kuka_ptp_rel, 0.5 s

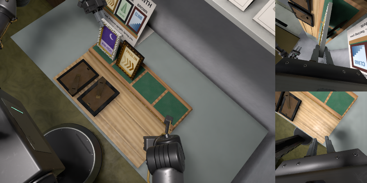R joints 131 54 -113 118 -73 28 -75, 465 -308 282, 9 25 -96, 80 -60 -7, 26. L joints 101 37 -124 53 -30 77 70, 650 284 213, -10 -84 -54, 94 9 -32, 15. Torso joints 718. Base. Camera 309 -300 1108, 26 21 -94, 77 -63 8

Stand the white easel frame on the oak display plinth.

L: PTP_REL {A1 -0.47, A2 -0.09, A3 -0.02, A4 -0.33, A5 0.20, A6 0.03, A7 -0.20}
L: GRIP(0.1)
